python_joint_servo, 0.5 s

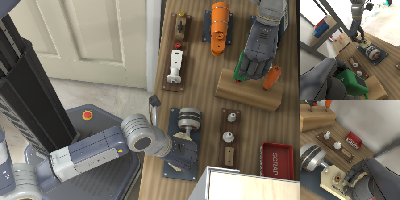R joints 27 16 -76 91 -3 -63 34, 432 23 889, 0 0 -100, 94 35 0, 7, tips 15 34 124, 24 57 125, 6 57 125, -10 40 63, -21 39 57. L joints 61 54 -63 71 84 -92 -77, 483 314 1009, -1 -1 -100, -22 98 -1, 58, tips 15 -10 124, 21 -83 126, 4 -83 126, -13 -83 122, -27 -85 109. Torso joints 719. Base. Camera 484 -277 1935, -18 36 -91, 89 46 1
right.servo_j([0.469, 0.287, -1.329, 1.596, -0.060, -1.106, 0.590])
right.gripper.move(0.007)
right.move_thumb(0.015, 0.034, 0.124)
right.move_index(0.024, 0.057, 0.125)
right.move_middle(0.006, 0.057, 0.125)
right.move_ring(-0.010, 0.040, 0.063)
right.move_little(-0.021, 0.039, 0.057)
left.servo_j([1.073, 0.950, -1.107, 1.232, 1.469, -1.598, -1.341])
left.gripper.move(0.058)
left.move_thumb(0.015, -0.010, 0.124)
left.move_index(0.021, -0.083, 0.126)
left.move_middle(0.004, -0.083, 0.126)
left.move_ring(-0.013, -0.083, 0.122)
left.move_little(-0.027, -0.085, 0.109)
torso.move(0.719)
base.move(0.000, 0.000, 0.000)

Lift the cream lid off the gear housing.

right.servo_j([0.454, 0.300, -1.319, 1.616, -0.051, -1.133, 0.593])
right.gripper.move(0.000)
right.move_thumb(0.017, 0.049, 0.119)
right.move_index(0.023, 0.049, 0.122)
right.move_middle(0.006, 0.049, 0.122)
right.move_ring(-0.010, 0.040, 0.058)
right.move_little(-0.021, 0.039, 0.053)
left.servo_j([1.063, 1.020, -1.047, 1.285, 1.513, -1.674, -1.253])
left.move_ring(-0.013, -0.084, 0.122)
